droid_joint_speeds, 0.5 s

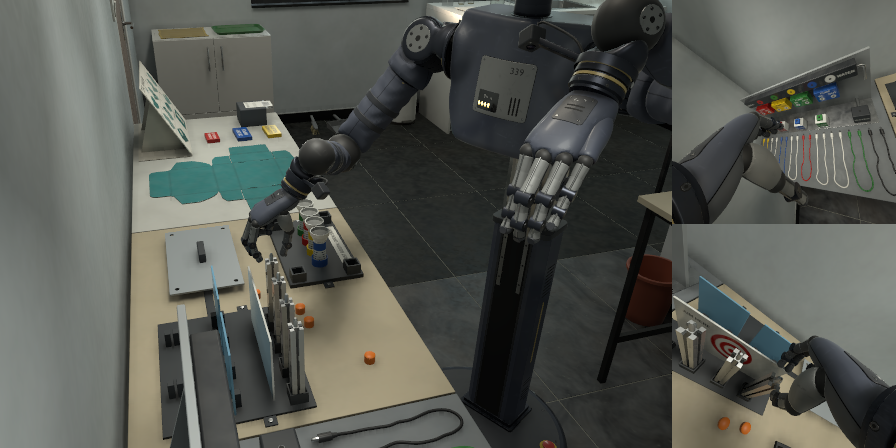R joints 24 27 -29 107 4 -95 58, 549 -237 996, 0 0 -100, 87 -49 0, 36, tips 15 21 124, 23 73 125, 6 72 125, -10 40 66, -22 39 60. L joints 99 58 -72 92 75 -84 33, 599 330 1324, 0 0 -100, -100 0 0, 96, tips 15 12 123, 21 -106 124, 4 -106 125, -13 -107 122, -28 -104 102. Torso joints 849. Base. Camera 1202 595 1638, -63 -62 -48, -70 71 1

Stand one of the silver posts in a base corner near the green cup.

[-0.09, -0.01, -0.03, -0.11, -0.07, 0.17, 0.04, 0.62, 0.000, 0.000, 0.000, 0.000, 0.000, 0.000, 0.000, 0.000, 0.000, 0.000, 0.000, 0.000, 0.000, 0.000, 0.000, 0.00, 0.00, 0.00, 0.00, 0.00, 0.00, 0.00, 0.00, 0.000, 0.000, 0.000, 0.000, 0.000, 0.000, 0.000, 0.000, 0.000, 0.000, 0.000, 0.000, 0.000, 0.000, 0.000, 0.000, 0.000, 0.000, 0.000]
